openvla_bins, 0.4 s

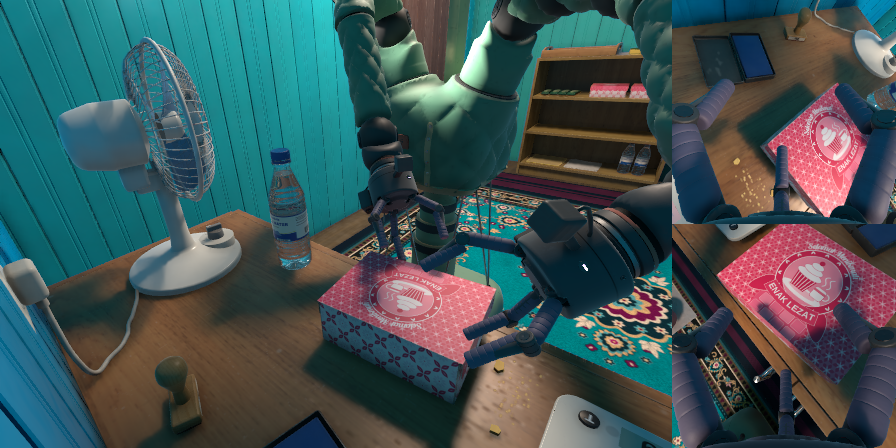R 124 43 558, 17 88 -44, -83 -11 -55, 102. L 115 96 339, -83 49 26, -44 -87 25, 102. Camera 401, -7 -88 -46

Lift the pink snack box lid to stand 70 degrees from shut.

134 137 124 128 128 128 255 126 130 128 128 128 128 255
